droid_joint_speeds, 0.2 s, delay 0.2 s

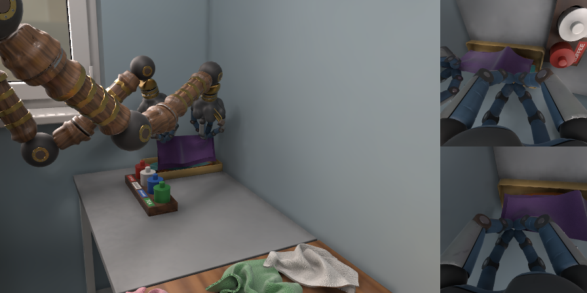R joints -18 44 -2 69 17 -90 -99, 859 103 945, 27 38 -89, -55 81 18, 8, tips 0 -15 176, 13 -1 174, -1 12 174, -11 1 174. L joints -14 19 -1 114 -13 -113 40, 687 140 949, 36 12 -92, -78 -50 -37, 6, tips 0 14 176, 12 2 174, -1 -12 174, -11 -1 174. Torso joints 393. Base. Camera -47 -1023 1341, 63 72 -30, 76 -65 3

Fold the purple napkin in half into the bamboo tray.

[-0.06, -0.04, 0.10, -0.04, -0.06, 0.06, -0.06, 1.00, 0.000, 0.000, 0.000, 0.000, 0.000, 0.000, 0.000, 0.000, 0.000, 0.000, 0.000, 0.000, -0.01, 0.00, 0.00, -0.07, 0.01, -0.01, 0.01, 1.00, 0.000, 0.000, 0.000, 0.000, 0.000, 0.000, 0.000, 0.000, 0.000, 0.000, 0.000, 0.000, 0.002, 0.000, 0.000, 0.00]
